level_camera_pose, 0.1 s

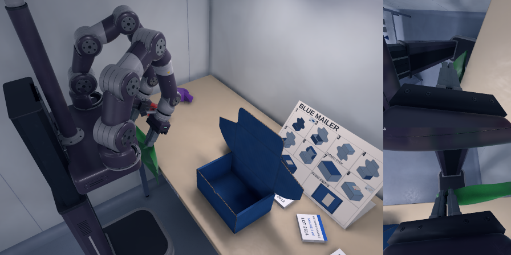R -202 816 847, -46 83 -30, -60 -5 80, 10. L -304 824 1010, -47 83 -29, 71 55 44, 2. Base. Camera 951, -2 66 75, 100 3 0
R450704462454583470440495580010 L424706503453583471571555544002 B500500500

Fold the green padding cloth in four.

R450710462452582470441495581007 L425711503451582470570557543003
